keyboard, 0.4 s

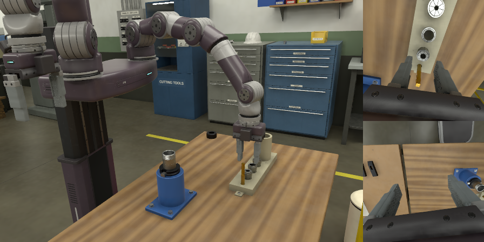R -316 164 608, 0 100 1, 39 -1 92, 94. L 203 438 866, 0 100 -1, 88 0 -48, 45. Base. Camera 538, -2 32 95, 100 5 0

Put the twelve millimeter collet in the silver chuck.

L> f6 w1
